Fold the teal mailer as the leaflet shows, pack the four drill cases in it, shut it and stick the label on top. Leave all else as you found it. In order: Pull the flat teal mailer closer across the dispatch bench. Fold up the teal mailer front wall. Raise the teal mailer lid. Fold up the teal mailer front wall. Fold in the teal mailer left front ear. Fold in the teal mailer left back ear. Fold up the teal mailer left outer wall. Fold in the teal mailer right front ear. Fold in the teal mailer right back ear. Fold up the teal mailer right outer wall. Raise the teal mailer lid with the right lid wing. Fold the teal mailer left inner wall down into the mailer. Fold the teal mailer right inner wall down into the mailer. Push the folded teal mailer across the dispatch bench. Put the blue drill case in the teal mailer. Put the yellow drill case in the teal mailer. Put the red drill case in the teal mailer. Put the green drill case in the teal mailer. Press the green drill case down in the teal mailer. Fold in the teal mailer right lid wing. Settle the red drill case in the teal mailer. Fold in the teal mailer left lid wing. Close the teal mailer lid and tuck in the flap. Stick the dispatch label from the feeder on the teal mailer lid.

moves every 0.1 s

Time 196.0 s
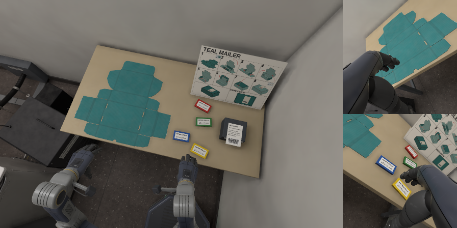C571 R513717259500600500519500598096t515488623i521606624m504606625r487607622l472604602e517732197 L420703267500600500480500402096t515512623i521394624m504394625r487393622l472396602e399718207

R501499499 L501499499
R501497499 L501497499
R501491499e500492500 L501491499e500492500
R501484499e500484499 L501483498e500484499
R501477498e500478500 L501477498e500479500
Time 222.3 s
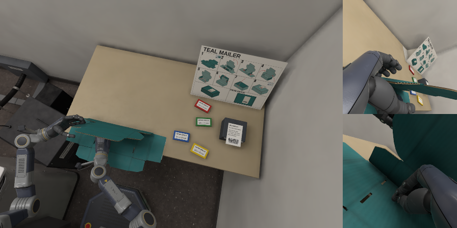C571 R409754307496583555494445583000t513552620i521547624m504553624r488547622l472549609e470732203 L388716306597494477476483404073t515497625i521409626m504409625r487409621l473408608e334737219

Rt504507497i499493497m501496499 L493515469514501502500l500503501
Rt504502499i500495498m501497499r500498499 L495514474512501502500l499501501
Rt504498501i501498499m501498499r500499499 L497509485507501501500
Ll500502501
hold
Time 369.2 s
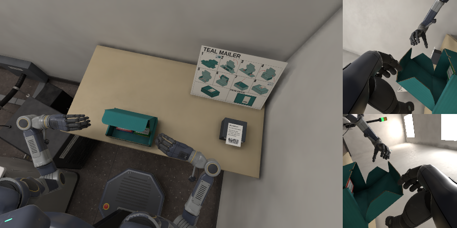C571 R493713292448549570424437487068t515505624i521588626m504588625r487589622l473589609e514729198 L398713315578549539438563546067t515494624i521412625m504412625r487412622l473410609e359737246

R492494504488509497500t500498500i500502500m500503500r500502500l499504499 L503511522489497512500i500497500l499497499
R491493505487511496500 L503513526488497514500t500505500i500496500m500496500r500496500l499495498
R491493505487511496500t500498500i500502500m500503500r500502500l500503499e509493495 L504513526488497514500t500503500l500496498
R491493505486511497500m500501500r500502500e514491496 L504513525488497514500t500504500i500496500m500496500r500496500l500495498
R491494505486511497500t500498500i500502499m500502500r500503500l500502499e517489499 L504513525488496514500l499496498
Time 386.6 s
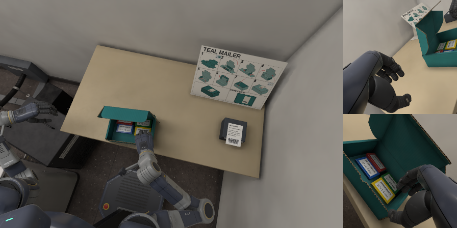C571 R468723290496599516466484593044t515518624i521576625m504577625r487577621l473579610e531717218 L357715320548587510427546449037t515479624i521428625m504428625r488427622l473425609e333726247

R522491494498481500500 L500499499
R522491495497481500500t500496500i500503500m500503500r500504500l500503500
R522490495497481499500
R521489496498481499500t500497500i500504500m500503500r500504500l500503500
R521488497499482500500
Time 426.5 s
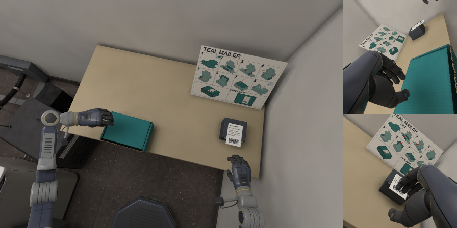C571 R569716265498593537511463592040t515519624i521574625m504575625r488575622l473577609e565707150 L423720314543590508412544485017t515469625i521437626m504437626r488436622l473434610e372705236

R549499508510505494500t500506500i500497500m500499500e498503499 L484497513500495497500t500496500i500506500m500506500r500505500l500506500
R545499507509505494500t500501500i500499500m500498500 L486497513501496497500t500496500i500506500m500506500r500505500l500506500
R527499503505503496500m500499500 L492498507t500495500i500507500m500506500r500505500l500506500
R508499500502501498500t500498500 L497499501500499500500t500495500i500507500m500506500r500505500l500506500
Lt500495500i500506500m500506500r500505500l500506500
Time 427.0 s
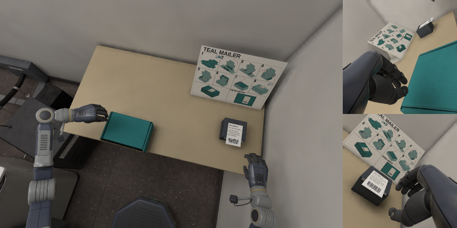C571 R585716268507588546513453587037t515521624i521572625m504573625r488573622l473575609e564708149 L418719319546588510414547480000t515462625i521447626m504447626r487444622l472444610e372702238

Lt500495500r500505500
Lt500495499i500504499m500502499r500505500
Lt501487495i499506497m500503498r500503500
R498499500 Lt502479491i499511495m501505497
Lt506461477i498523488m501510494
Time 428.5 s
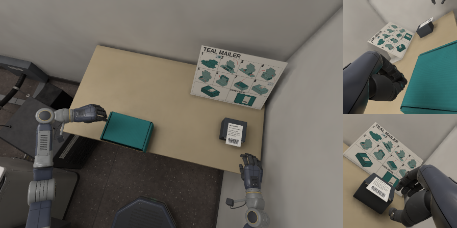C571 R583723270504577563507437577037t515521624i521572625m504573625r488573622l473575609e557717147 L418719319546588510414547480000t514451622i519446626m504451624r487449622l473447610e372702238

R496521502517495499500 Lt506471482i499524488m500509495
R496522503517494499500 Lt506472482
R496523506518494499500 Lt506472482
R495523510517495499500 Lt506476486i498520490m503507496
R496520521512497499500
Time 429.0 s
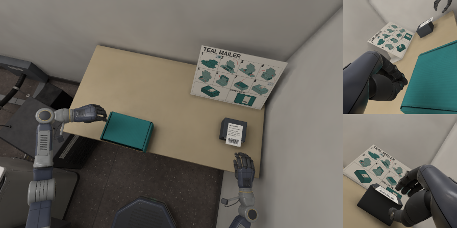C571 R580734274497556583500417556037t515521624i521572625m504573625r488573622l473575609e539730155 L418719319546588510414547480000t513449621i521449626m503452624r487449622l473447610e372702238

R497516530507498499500 Lt506475485i498521490
R498509522503499499500 Lt506469479i497524487m501510494
Lt506468478i497525487
Lt506471481i497524488
Lt506476485i497521490m502508496
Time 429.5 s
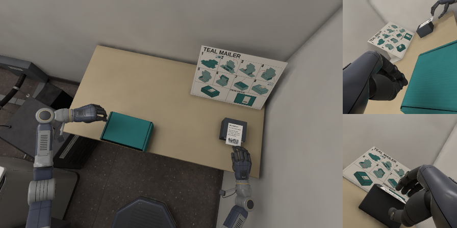C571 R580738283496550586498414550037t515521624i521572625m504573625r488573622l473575609e540729165 L418719319546588510414547480000t513448620i522450625m502452624r487449622l473447610e372702238

Lt506479487i498518491m503507496
Lt506481489i497517492m502506497
Lt506477486i497519491m502508496
R500499499 Lt506472482i497522489m501510495
R501499499 Lt506474483i496521489m501509495
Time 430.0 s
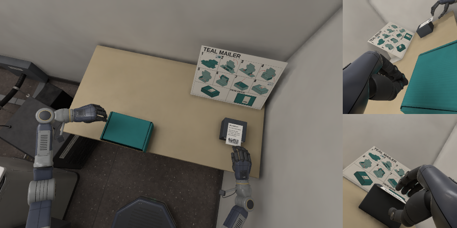C571 R580738283496550586498414550037t515521624i521572625m504573625r488573622l473575609e540729165 L418719319546588510414547480000t515449621i522449626m505451624r487449622l473447610e372702238

Lt506473482i496522488
hold
R499499499 Lt506472481m501510494
Re503498500 Lt507469478i496523487m501511494
R499499505
R499499514 Lt506471480i496522488
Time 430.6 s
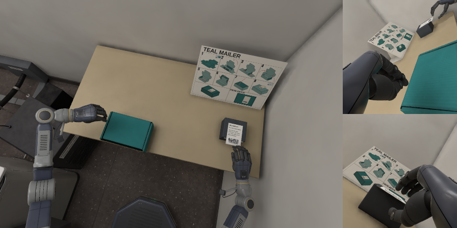C571 R580738284496550586498414550037t515521624i521572625m504573625r488573622l473575609e541728165 L418719319546588510414547480000t514447620i522451625m503451624r487449622l473447610e372702238

R499499520 Lt506477485i497519490m502508495
R499499522 Lt506479487i497518491m502508496
R499499515 Lt506477485i497519490
R499499505 Lt506476484i497520490m501509495
Lt506479487i497518491
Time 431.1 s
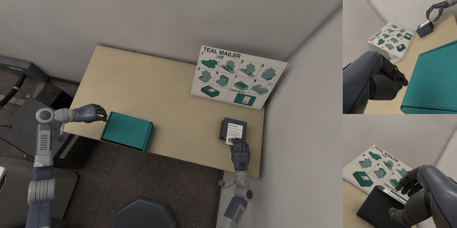C571 R579738293496550586498414550037t515521624i521572625m504573625r488573622l473575609e542724173 L418719319546588510414547480000t513446619i522451625m502452624r487449622l473447610e372702238

Ri500499500m500499500r500499500 Lt506481489i497517492m503507496
Rt500505500i500495500m500495500r500494500l500495500 Lt506482489i498516492
Lt506481489
Ri500495500m500495500r500494500l500495500 Lt507472480i496523487m501511494
Rt500504500i500495500m500495500r500494500l500495500
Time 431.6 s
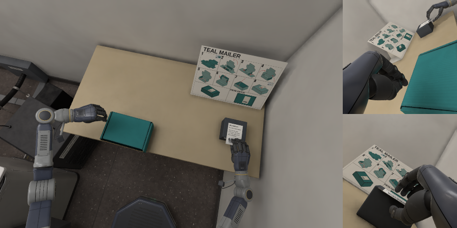C571 R579738293496550586498414550027t515525624i521567625m504567625r488567622l473570609e542724173 L418719319546588510414547480000t514445619i522451625m504451625r487449622l473447610e372702238

R500499499501500500500t500504500i500495500m500495500r500494500l500495500 Li497523487
Rt500504500i500495500m500495500r500494500l500495500
Rt500504500i500495500m500495500r500494500l500495500 Lt506474482i496521489
Rt500504500i500495500m500495500r500494500l500495500 Lt506475483m500511494
Rt500504500i500495500m500495500r500494500l500495500 Lt506476484i497520489m500510494
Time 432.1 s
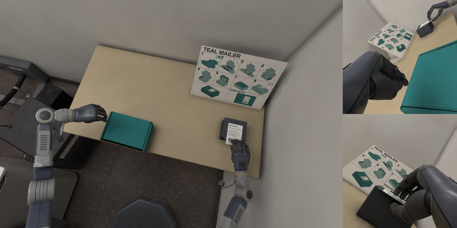C571 R579738293496550587498413550014t515531624i521560626m504560625r488558622l473563609e542724174 L418719319546588510414547480000t515445619i522451625m505451625r487449622l473447610e372702238

Rt500504500i500494500m500495500r500494500l500495500 Li496521489
Rt500505500i500494500m500495500l500495500
Rt500505500i500494500m500495500r500499499l500495500 Lt506480487i497518491m502508495
Rt499505500i500499500m500498500l500496500 Lt506482488i497517491m502508496
Rt500502499i500497499m500498499r500499499l500494500 Lt506478486i497519490m501509495
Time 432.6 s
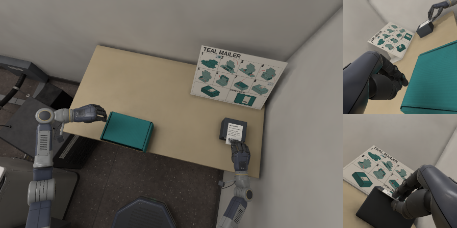C571 R579738293496550587498413550002t515536625i521553626m504554626r488552621l473554609e542724174 L418719319546588511414547480000t514444619i522451625m504451624r487449622l473447610e372702238

R499500499t500506498i499495498m500497498r499500500l500495500 Lt506475482i496522488m501511494
Rt501511496i499494497m500496497l500496500 Lt506480487i497518491m502508496
Rt501513495m500497498r500499500 Lt506483489i498516492m502506496
Rt501512496 Lt507478485i497519490m502508495
R500497497
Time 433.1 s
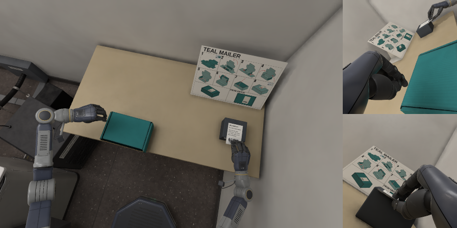C571 R579738293496549587498413549000t515538624i520551626m504553625r487551621l473549609e542724174 L418719319546588510414547480000t513443618i521452624m502452624r487449622l473447610e372702238

R500490495i500494497 Li498520489
R500479492e506500488 Li497519490
R500467489e509499484
R501461489e511497486 Lt507478484
R500459490t502509497i500498499e512494488 Lt507479486i497518490
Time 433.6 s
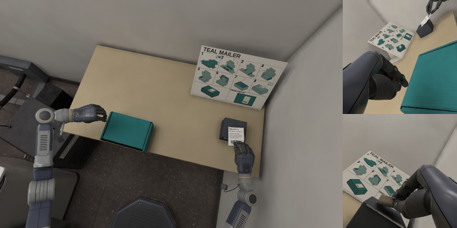C571 R580725290497550587498413550000t515539624i521549625m504552625r487551621l473549609e545725167 L418719319546588511414547480000t513443618i521453624m502453624r487449622l473447610e372702237

R500469494e510494492 Lt507478484i497519489
R500487497 Lt507477484i497519489m503508495
Lt508475482i497519489m503509495
Lt507476482m501510494
hold
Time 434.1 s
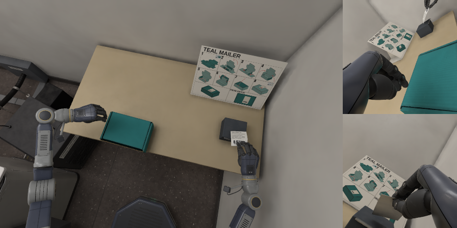C571 R580717288496550587498413550000t515539624i521549625m504552625r487551621l473549609e548723164 L418719319546588510414547480000t513442617i521454623m503452624r487449622l473447610e372702238

B499504500
B498515500
B496529500
R494496500 B493542500
B491551500
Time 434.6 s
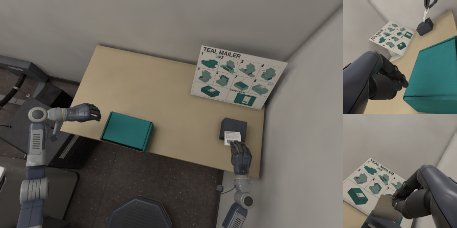C571 R569718289496550587499413550000t515539624i521549625m504552625r487551621l473549609e536723165 L407719320545589510414546480000t515442617i522455623m505452624r487449622l473447610e360702239

B491556499
B492556499
B492552499
Rt503510497 Lt506477483 B493544500
B495533500
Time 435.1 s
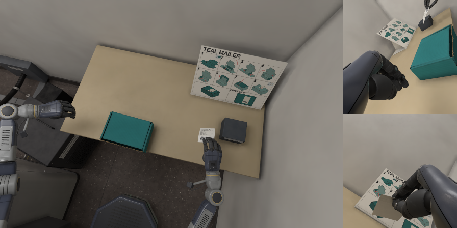C571 R538717293497550587498413550000t515539624i521549625m504552625r487551621l473549609e507723169 L376720324546588510414547480000t515442617i522455623m505452624r487449622l473447610e331702242

R503500498500500500500 B497520500
hold
hold
hold
hold
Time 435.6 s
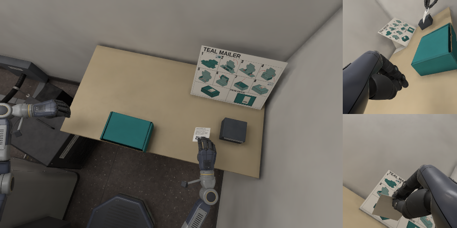C571 R535717293497550587498413550000t515539624i521549625m504552625r487551621l473549609e502723169 L373719324545589510414547481000t515442617i522455623m505452624r487449622l473447610e326702243

hold
hold
hold
hold
hold
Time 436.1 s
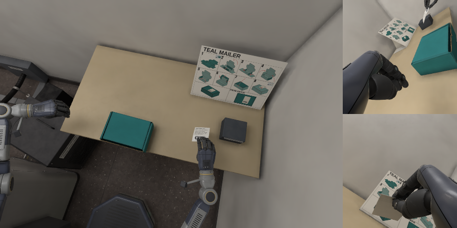C571 R534717293497550587498413550000t515539624i521549625m504552625r487551621l473549609e502723169 L372719324546588510414547480000t515442617i522455623m505452624r487449622l473447610e326702243

hold
R477496501
R454494504
R446494505500501500500e488510492
R446493505e492507493
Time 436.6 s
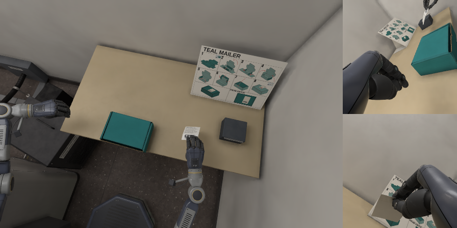C571 R518715295497550586499413550000t515539624i521549625m504552625r487551621l473549609e498727166 L372719324546588510414547481000t515442617i522455623m505452624r487449622l473447610e326702243

R447494505e495504496
R448495505e502499498
R448495505500501500500
R448494505 L503499498
R448495505e525477515 L519500497
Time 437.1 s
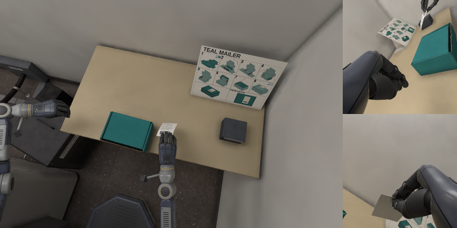C571 R489713299499550587499413550000t515539624i521549625m504552625r487551621l473549609e504722166 L373719324546588510414547481000t515442617i522455623m505452624r487449622l473447610e326702243

R448497505e512484522 L536501495
R448498505 L544501494
R448498505500501500500 L545501494
R447498505 L544501494
R449499504 L544500495
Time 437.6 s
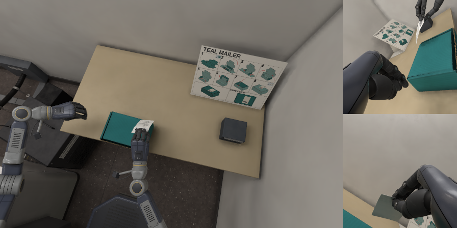C571 R460712302499550586500414550000t515539624i521549625m504552625r487551621l473549609e504717180 L395720322545588510414547481000t515442617i522455623m505452624r487449622l473447610e334707243

R455504504 L544501495
R464510503501501500500t503511496m500499500 L544501494e515501504
R480517501 L544500494
R493522498 L544500494
R500519494501500500500 L544500494
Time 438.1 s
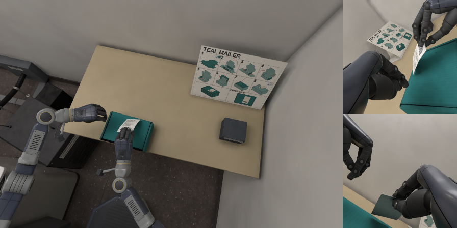C571 R444719304500550587500413550000t515539624i521549625m504553625r487551621l473549609e495722186 L420721320545588510414547481000t515442617i522455623m505452624r487449622l473447610e343708245

R501514490502500500500e498506490 L543501494
R501512489503500500500e499505490 L541503494
R500513490503500500500e498505491 L538506494
R500513491503500500500 L528513495
R499514492503499500500 L517520496
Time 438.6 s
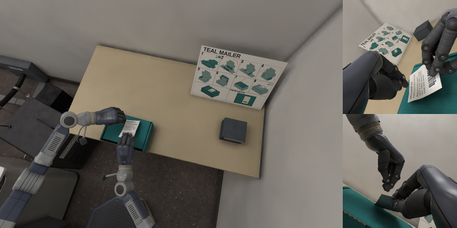C571 R444727299500545589500411545000t515539624i521549625m504553625r487551621l473549609e494725180 L441725317545589510414546481000t515442617i522455623m505452624r487449622l473447610e354707246

R500515493503500500500 L511524496
R500513494503500500500 L508523497
R499508496 L505517497
L501511498
L499508499
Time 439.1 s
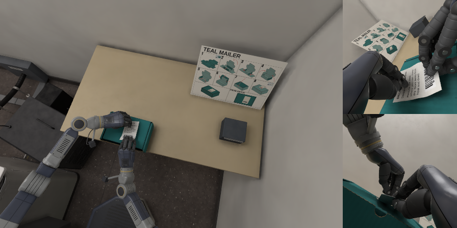C571 R444732297500542591500409542000t515539624i521549625m504553625r487551621l473549609e493727178 L445736316546588510414547481000t515442617i522455623m505452624r487449622l473447610e358710244

L499507499
L499506499500499500500
hold
L500506499500500501500
hold
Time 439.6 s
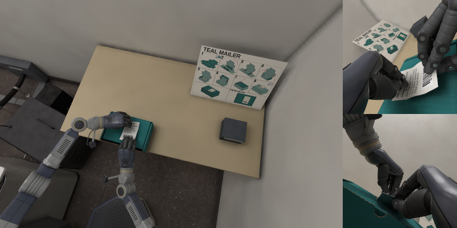C571 R444732297500542591500409542000t515539624i521550625m504552625r487551621l473549609e493726179 L445736316547588511414548480000t515442617i522455623m505452624r487449622l473447610e358711244

Rt502507498
Rt501502499i500499500
Rt500499500i500501500m500501500r500501500l500501500
Rt500498500i500503501m500503500r500503500l500503500
Rt500497500i500504501m500504500r500504500l500504500 L499506499
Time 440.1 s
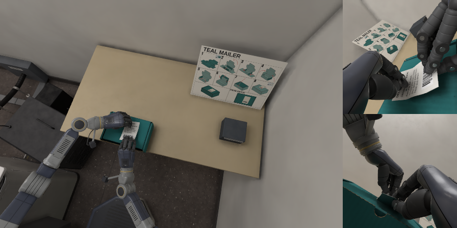C571 R444732297500542591500409542000t515537624i521550625m504553625r487552621l473550609e493726179 L445736316546588511414548480000t515442617i522455623m505452623r487449622l473447610e358711244

Rt501496500i500506501m500505500r500505500l500505500
Rt501495500i500509500m500505500r500506500l500510500
Rt501495500i500509500
Rl500506500
Rt502498500i500502499
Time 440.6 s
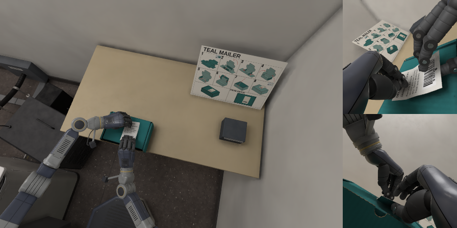C571 R444732297500542591500409542014t514530624i521559626m504560625r487559621l473561609e493726179 L445736316546588511414548480000t515442617i522455623m505452623r487449622l473447610e358711244

hold
Rt502500501
hold
hold
Rt502501500
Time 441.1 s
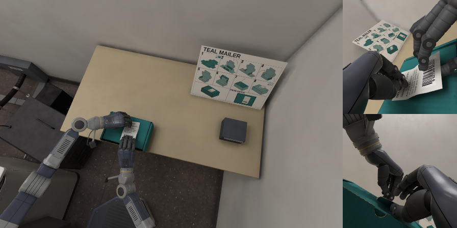C571 R444732297500542591500409542015t515530625i521559625m504560625r487559621l473562609e493726179 L445736316546588511414548480000t515442617i522455623m505452623r487449622l473447610e358711244

hold
R500498495
R500495487
R500492478t500506499i500499500r500495500l500495500e503504482
R499490470t499506499i500501500r500501500l500501500e504504476
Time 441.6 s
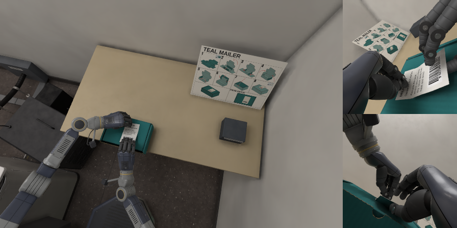C571 R444731294500542591500409542016t516529625i521559625m504560625r487559621l473562609e494728174 L445736316547588511414548480000t515442617i522455623m505452623r487449622l473447610e358711244

R499491465t499505499i500502500m500501500r500503500l500503500e505504471
R500494462t500502499e507501470
R501497471e507499478 Lt505478484i497517490m500509495l500501500
R500499487t500499500e503499491 Lt506478484i497518490
Re501500499 Lt506477483m500510495
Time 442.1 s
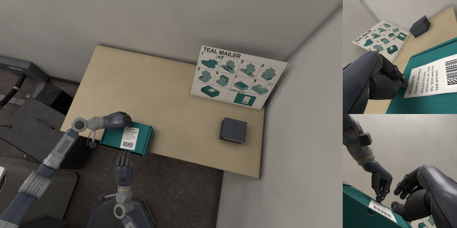C571 R444728277500542591500409542012t515534624i521561625m504561625r487561621l473564609e497728161 L445736316546588511414548480000t514442617i521455623m504452623r487449622l473447610e358711244

hold
Li497519489
hold
R499501498499501500500
R488511492497504500500 L499504499
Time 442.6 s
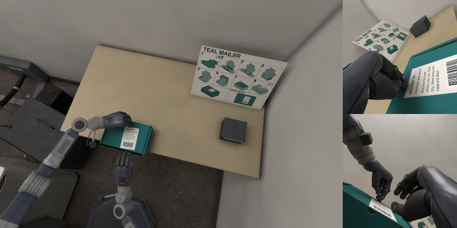C571 R443729277501543590501410543013t515533624i521561625m504561625r487561621l473564609e496728161 L445736316546588511414548480000t515442617i522455623m505452623r487449622l473448610e358711244

R478521487494507500500 L499501499
R476526488494507500500 L499499499i497518490
R480528494496505500500 L499497500
R488529502498503500500 L500495500
R494527508 L501494500
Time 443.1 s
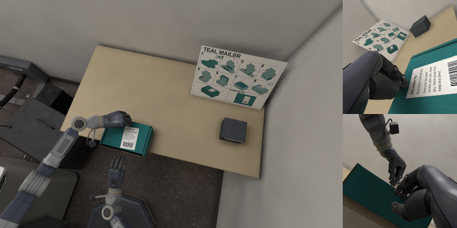C571 R434744274510550586505413549013t515533624i521561625m504561625r487561621l473564609e483736160 L445735317546588511414547480000t515442617i522455623m505452624r487449622l473448610e358710244

R498518512 L501494501
R502508514 L502496504
R504502516e494500509 L502497506
R504498517e497499513 L502499506500499500500
R505497517e500498515 L503500507
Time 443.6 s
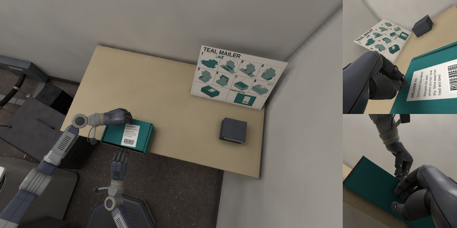C571 R435748283509550586505413550012t515533624i521561625m504560625r487561621l473564609e477737164 L446734320546588511414547480000t515442617i522455623m505452624r487449622l473448610e360707246

R505498517e503497517 L503500507
R505498517m500501501e505495519 L503499507
R504497517e505494520 L503499507500499500500
R504497517e505494520 L503500507
R504497515m501502501e504494518 L502499506
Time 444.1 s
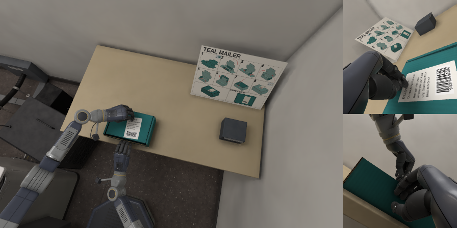C571 R437747293509550586505413549012t515533624i521561625m504560625r487561621l473564609e479734174 L448734324546588511414547479000t515442617i522455623m505452624r487449622l473448610e365702249

R503498509 L501499502
hold
hold
Rm499502500 L499499499
Rm499501500
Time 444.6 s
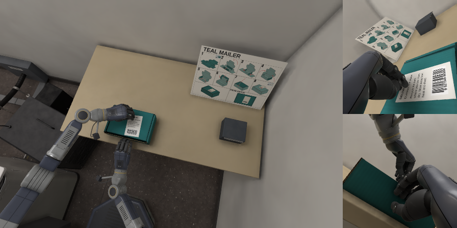C571 R438747295509550586505413549013t515533624i521561625m504562626r487561621l473564609e480733176 L448734326546588511414547479000t515442617i522455623m505452624r487449622l473448610e366701249

Rm499500499
Rm500499500
hold
hold
L499498497
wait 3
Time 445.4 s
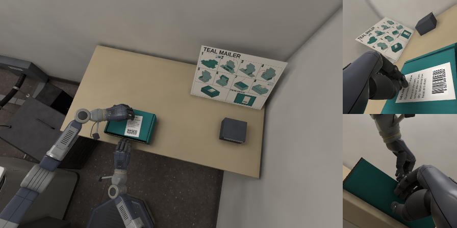C571 R438747295509550586505413549013t515533624i521561625m504561626r487561621l473564609e480733176 L448734325546588511414547479000t515442617i522455623m505452624r487449622l473448610e366701249

L501503502500499500500
L501507504
L501507502
L500506498
L498506488
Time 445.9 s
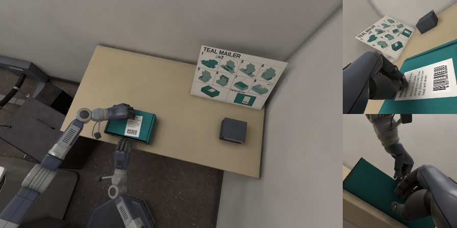C571 R438747295509550586505413549013t515533624i521561625m504561626r487561621l473564609e480733176 L449736327546588512415547478000t515442617i522455623m505452623r487449622l473448610e368699250

L496506479
L495506474e477526487
L495506473e478522487
L496506473
L496506473
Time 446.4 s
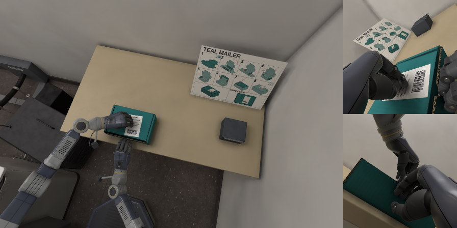C571 R438747295509550586505413549013t515533624i521561625m504561626r487561621l473564609e480734176 L447737315546588513415548478000t515442617i522455623m505452623r487449622l473448610e357712243

L496506473
L497505474
L498502482
L500498493
L507489507
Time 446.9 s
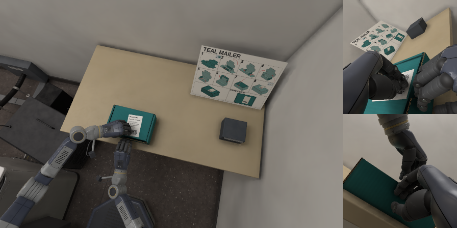C571 R438747295509550586505413549013t515533624i521561625m504561626r487561621l473564609e480734176 L445737306546588512415547478000t515442617i522455623m505452624r487449622l473448610e352718238

L514481520
L517485530
L519494535
L517504531
L513512522
